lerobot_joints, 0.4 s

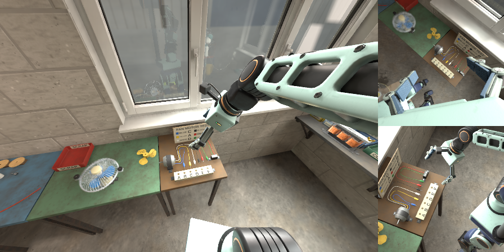R joints -12 -21 1 130 28 52 -82, 343 179 1237, 26 43 -86, 96 -20 19, 138. Torso joints 440. Base. Camera 1 151 1582, 72 14 -68, 19 -98 0
{"j1.pos": -11.7, "j2.pos": -20.6, "j3.pos": 1.3, "j4.pos": 130.2, "j5.pos": 28.2, "j6.pos": 51.6, "j7.pos": -81.9, "grip.pos": 100, "t1.pos": 440.2, "forward.pos": 0.0, "left.pos": 0.0, "turn_left.pos": 0.0}

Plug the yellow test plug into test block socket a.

{"j1.pos": -14.9, "j2.pos": -8.4, "j3.pos": 2.1, "j4.pos": 137.4, "j5.pos": 32.9, "j6.pos": 31.1, "j7.pos": -70.3, "grip.pos": 100, "t1.pos": 439.9, "forward.pos": 0.0, "left.pos": 0.0, "turn_left.pos": 0.0}
